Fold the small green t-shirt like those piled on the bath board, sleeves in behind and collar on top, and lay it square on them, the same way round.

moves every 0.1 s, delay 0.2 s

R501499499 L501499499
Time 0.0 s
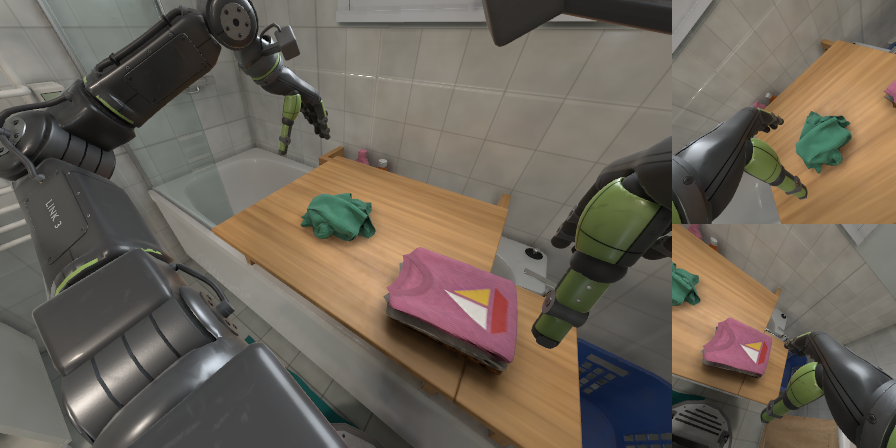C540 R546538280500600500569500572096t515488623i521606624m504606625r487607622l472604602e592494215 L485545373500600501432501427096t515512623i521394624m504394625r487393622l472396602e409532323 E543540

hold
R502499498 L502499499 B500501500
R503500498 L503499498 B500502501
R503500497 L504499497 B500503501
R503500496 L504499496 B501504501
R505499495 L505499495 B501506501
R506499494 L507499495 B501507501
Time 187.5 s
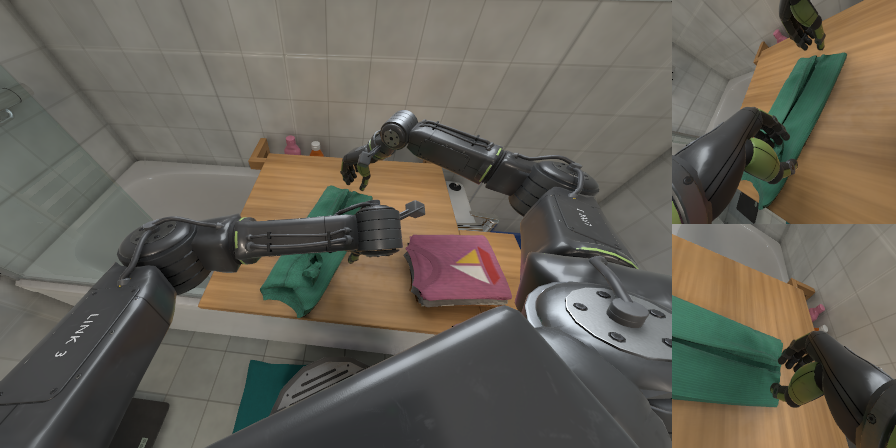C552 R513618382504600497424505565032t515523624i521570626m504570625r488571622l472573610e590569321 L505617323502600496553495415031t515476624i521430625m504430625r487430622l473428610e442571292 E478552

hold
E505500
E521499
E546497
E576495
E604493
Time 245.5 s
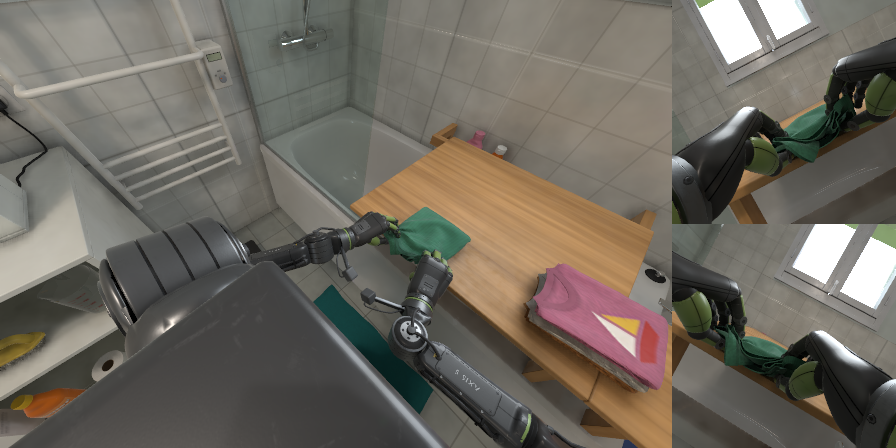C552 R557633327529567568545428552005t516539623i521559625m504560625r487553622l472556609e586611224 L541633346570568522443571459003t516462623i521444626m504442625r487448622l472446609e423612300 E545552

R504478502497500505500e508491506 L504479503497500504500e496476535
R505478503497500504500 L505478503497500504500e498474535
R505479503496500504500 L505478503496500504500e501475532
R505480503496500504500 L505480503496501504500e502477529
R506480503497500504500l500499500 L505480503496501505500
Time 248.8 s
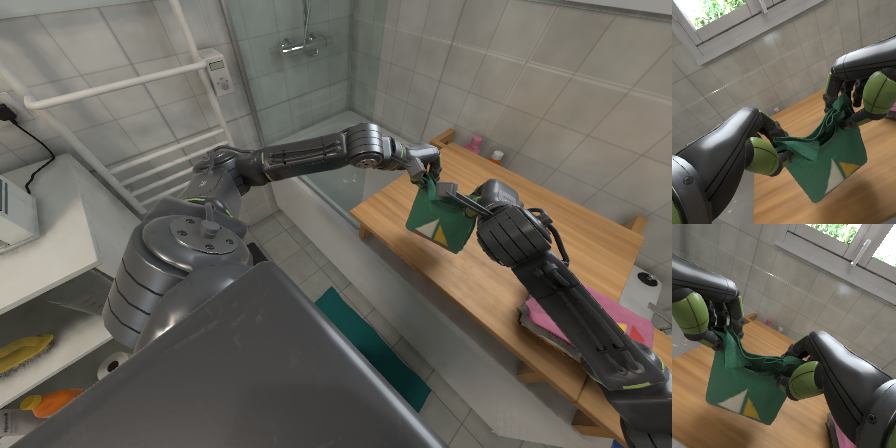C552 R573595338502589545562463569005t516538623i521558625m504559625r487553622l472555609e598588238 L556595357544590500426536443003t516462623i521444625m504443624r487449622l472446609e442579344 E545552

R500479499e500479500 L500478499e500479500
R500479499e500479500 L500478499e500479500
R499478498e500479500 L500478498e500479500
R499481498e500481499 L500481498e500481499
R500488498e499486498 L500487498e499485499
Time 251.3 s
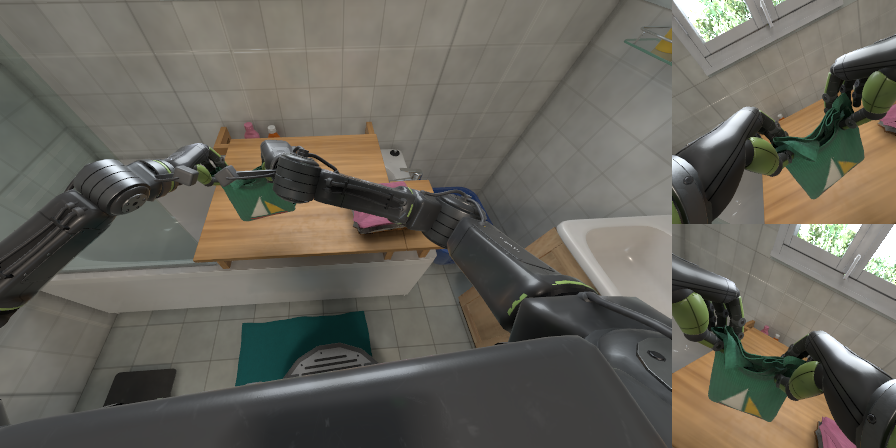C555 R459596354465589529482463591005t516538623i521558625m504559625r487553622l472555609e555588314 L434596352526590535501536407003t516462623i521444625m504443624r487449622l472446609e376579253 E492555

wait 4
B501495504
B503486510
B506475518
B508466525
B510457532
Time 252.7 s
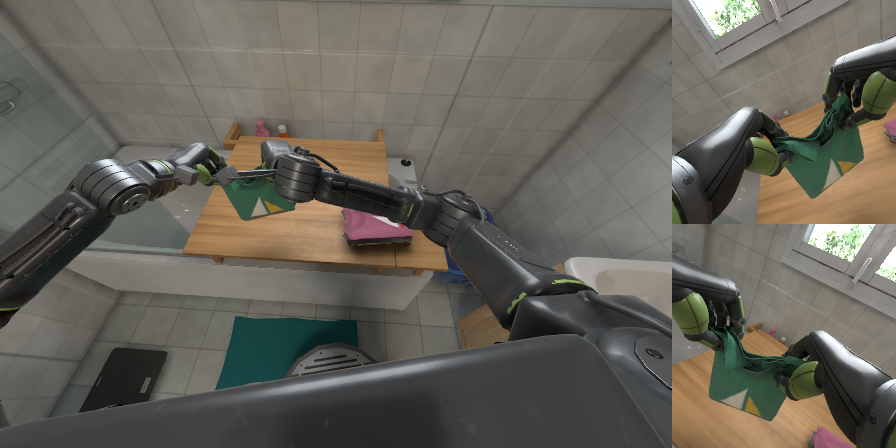C555 R459596354465589529482463591005t516538623i521558625m504559625r487553622l472555609e555588314 L434596352526590535501536407003t515462623i521444625m504443624r487449622l472446609e377579254 E492555

B517433549
B517435548
B516438546
B515443543
B513449538
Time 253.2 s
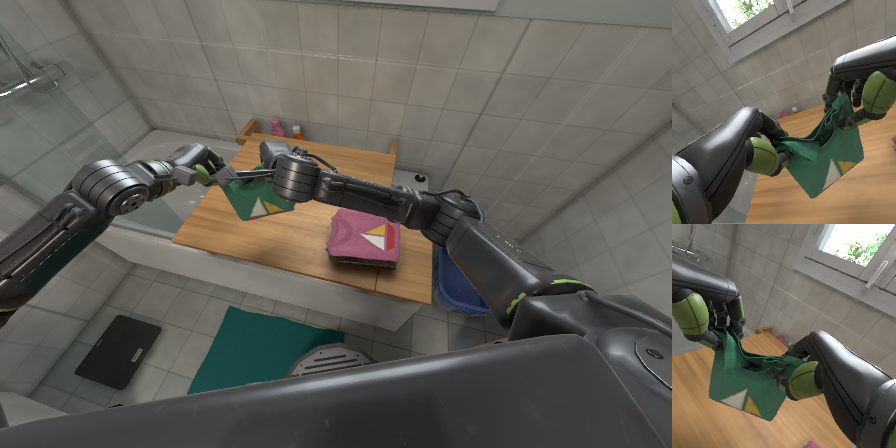C555 R459596354465589529482463591005t516538623i521558625m504559625r487553622l472555609e552588312 L433596352526590535501536407003t515462623i521444625m504443624r487449622l472446609e373579254 E492555

B511456533
B508464526
B506473520
B504484512
B502494505
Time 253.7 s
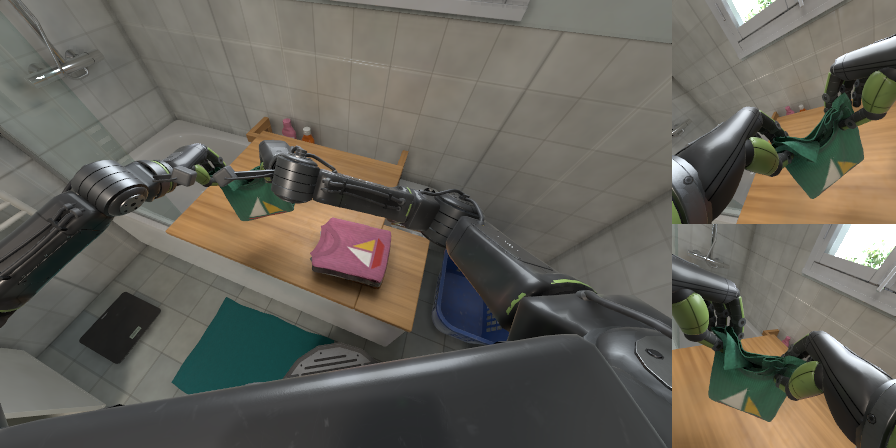C555 R459596354465589529482463591005t516538623i521558625m504559625r487553622l472555609e553588313 L433596352526590535501536407003t515462623i521444625m504443624r487449622l472446609e374579252 E492555

hold
hold
hold
hold
hold
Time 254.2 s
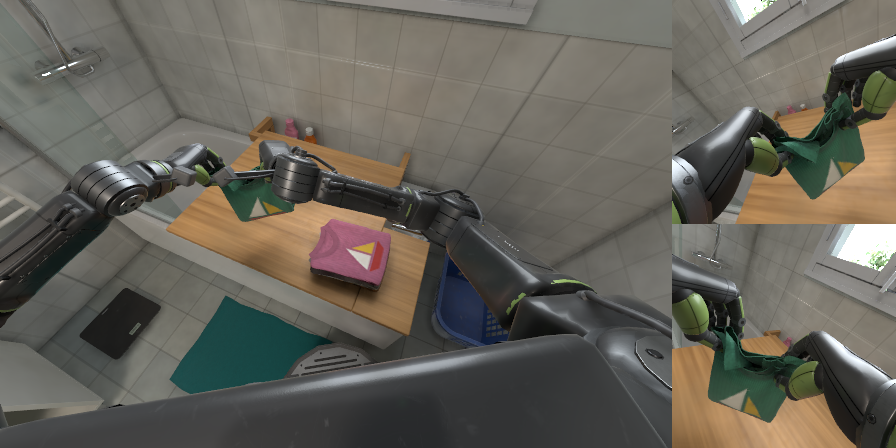C555 R459596354465589529482463591005t516538623i521558625m504559625r487553622l472555609e555588314 L434596352526590535501536407003t515462623i521444625m504443624r487449622l472446609e377579252 E492555

hold
hold
hold
hold
hold
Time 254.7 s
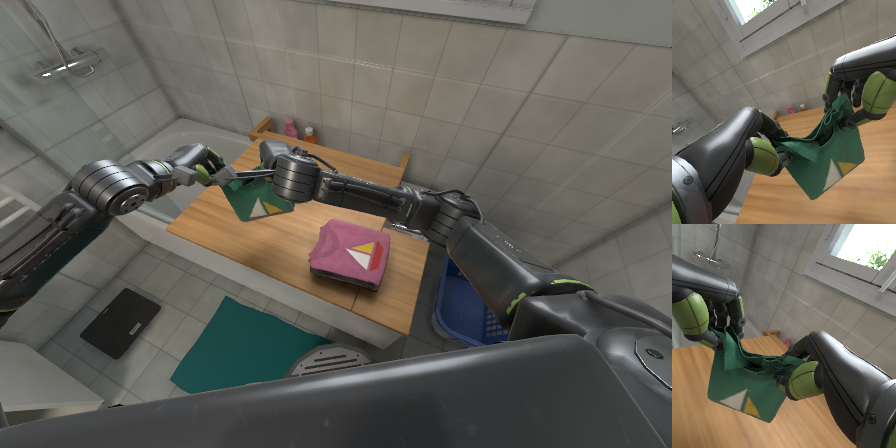C555 R459596354465589529482463591005t516538623i521558625m504559625r487553622l472555609e554588314 L433596352526590535501536407003t515462623i521444625m504443624r487449622l472446609e376579253 E492555

hold
hold
hold
R505499499499499500500 L505498498499499500500
R509498500498497499500 L509498497498498500500
R513497501496495499500 L514498495496497499500
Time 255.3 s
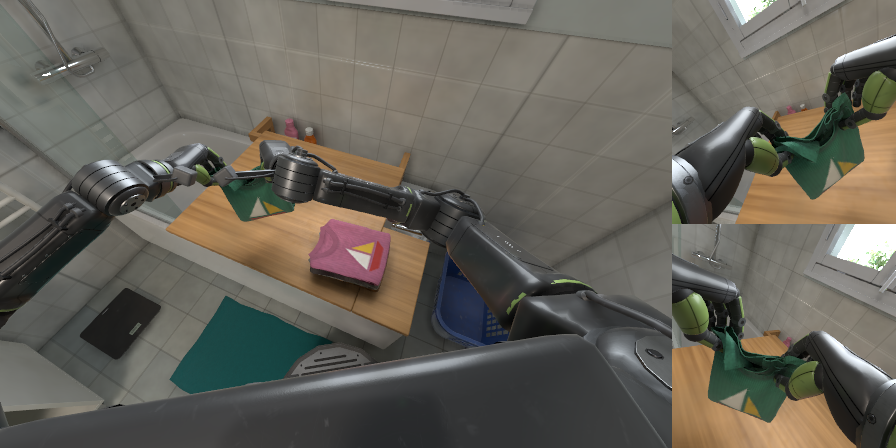C555 R460596354465589528482464591005t516538623i521558625m504559625r487553622l472555609e555588314 L434596352526590535502536407003t515462623i521444625m504443624r487449622l472446609e377579253 E492555

R517497501495494499500 L518498493495496499500
R520498501494493498500 L522498492494494499500
R522498500493491497500 L524497492493494499500
R523498500492491498500 L524497492493494499500
R523498501492491498500 L524498491493494499500
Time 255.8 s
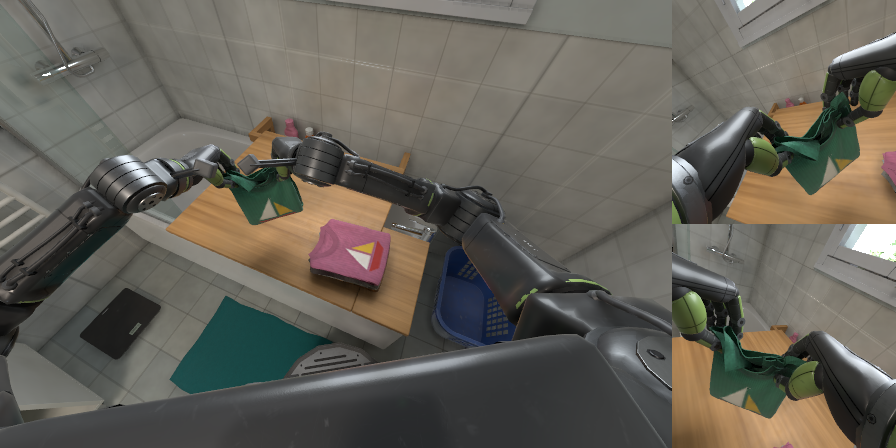C555 R467596354465592517471472592005t517538623i521558625m504559625r487553622l472555609e563586314 L442596349526592529510528404003t515462623i521444625m504443624r487449622l472446609e380582258 E492555

R523498501492491498500 L525498490492493499500
R522498500493491497500 L524497491492493499500
R522498499493492497500 L525498490493494499500
R522498499492492498500 L525499490493494499500
R522498498492491498500 L524498490493494499500
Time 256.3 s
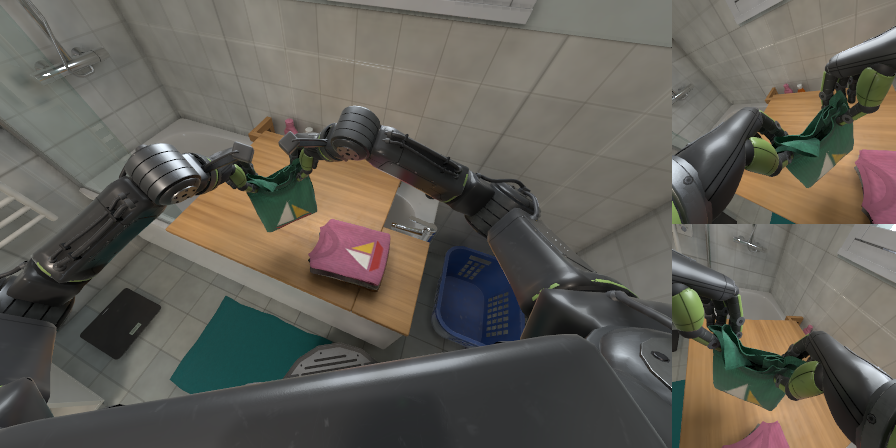C555 R479596354469595497454488588005t517538623i521558625m504559625r487553622l472555609e576581314 L455595344525595519523513404003t515462623i521444625m504443624r487449622l472446609e391586273 E492555

R521499498493491497500 L523498491493494499500
R520499497493491497500 L524499490492493499500l500501500
R519499497492491498500 L524499490492493499500e523498521
R520498496492491498500 L524499489493494498500e520492520
R520499495493491497500 L523498489493494498500e517489519
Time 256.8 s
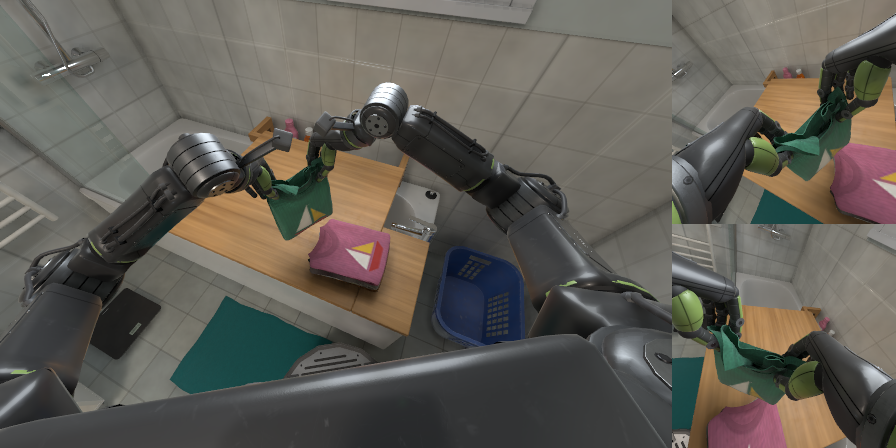C555 R489595353475595481441501581005t517538623i521558625m504559625r487553622l472555609e582578313 L467596339526596510534500406003t514462623i521444625m504443624r487449622l472447609e401587282 E492555

R518499494494491497500 L523499488494494498500e517488518
R518499494495492497500 L523498488496494498500e516488516
R518499494496492496500 L523499488496494497500e515489514
R517499493497491496500 L523500488496494497500e516489513
R517499493497491496500 L523500488497494497500e515490512
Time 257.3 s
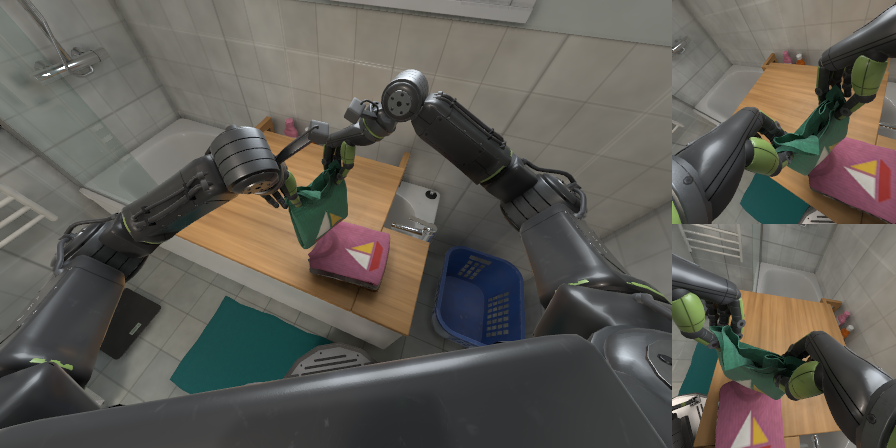C555 R501595349485593465428514568005t517538623i521558625m504559625r487553622l472555609e587575312 L481595333530595503545488412003t514462623i521444625m504443624r487449622l472447609e412580294 E492555

R518500493497492496500 L523499488497493497500e517490512
R518500493497492497500 L523500487497493497500e518489512
R517500493497492497500 L523500487497494497500e517489511
R517500492496492496500 L523500487497494497500e518489510
R516500492496491496500 L523500487497494496500e519489509
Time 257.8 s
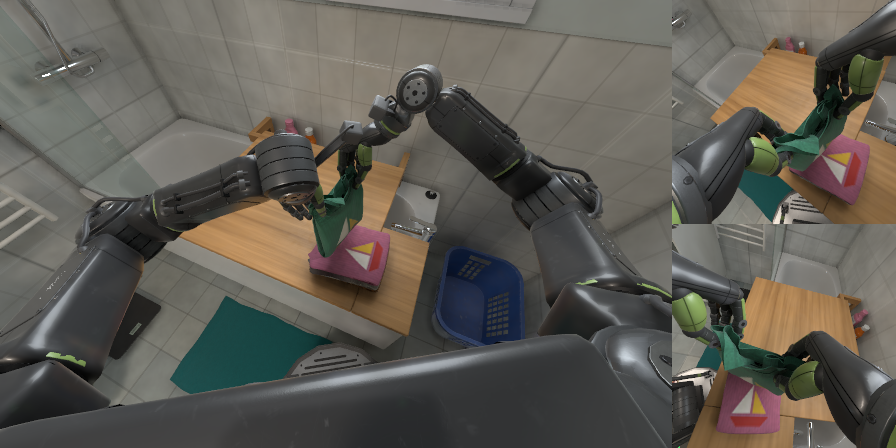C555 R510596346495591460420521556005t517538623i521558625m504559625r487553622l472555609e590574311 L492596327534594501554481418003t514462623i521444625m504443624r487449622l472447609e419576299 E492555

R516501492497491496500 L523500487497494496500e518488509
R516501492497491496500 L523501487497494497500e521490508
R517500492497492496500 L523501487497494497500e521489507
R517500491497492496500 L523500487497494497500e520487507
R516501491497492496500 L523500486497494497500e520488506
